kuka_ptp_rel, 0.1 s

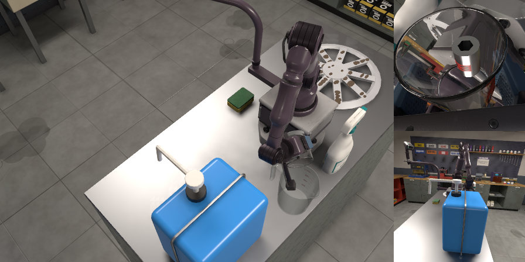R joints -22 25 0 125 16 76 134, 167 118 1107, -74 0 -67, 56 -55 -62, 75. Camera 767 400 2084, -36 -45 -82, -72 69 -6

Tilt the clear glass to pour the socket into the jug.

PTP_REL {A1 -0.30, A2 0.08, A3 -0.03, A4 -0.20, A5 -0.02, A6 0.30, A7 0.82}
GRIP(65.4)
